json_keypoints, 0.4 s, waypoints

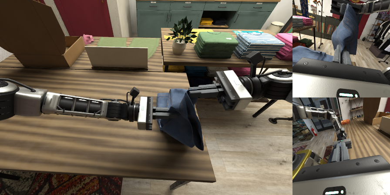R 361 -137 1091, 5 98 -17, 100 -5 1, 4. L 352 -95 992, -5 -100 0, -100 5 0, 6. Base. Head 0 49. Camera 118 0 1343, 66 0 -75, 0 -100 0
{"right": {"points": [354.9, -255.2, 1111.3, 348.7, -136.6, 1090.6, 372.3, -137.7, 1090.7]}, "left": {"points": [358.5, 24.8, 991.8, 339.4, -94.4, 991.8, 365.3, -95.7, 991.7]}, "base": [0.0, 0.0, 0.000], "head": [-0.001, 0.848]}

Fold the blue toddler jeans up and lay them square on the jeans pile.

{"right": {"points": [354.9, -255.2, 1111.4, 348.2, -136.6, 1090.6, 372.8, -137.7, 1090.8]}, "left": {"points": [357.9, 25.1, 991.4, 323.8, -93.3, 991.8, 379.7, -96.2, 991.7]}, "head": [0.017, 0.845]}
